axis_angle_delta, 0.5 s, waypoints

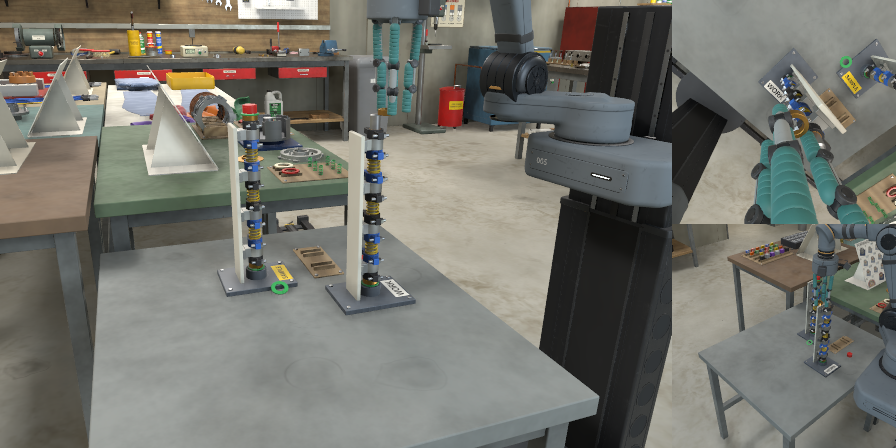R 457 -103 393, 0 0 -100, 99 -16 0, 34. Base. Camera 1031 709 529, -47 -82 -34, -87 49 1

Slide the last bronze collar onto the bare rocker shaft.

position: -0.2 -4.1 0.8; rotation: -0.74 0.65 0.15 0.5; gripper: 2.9
base: 0.0 0.0 0.0
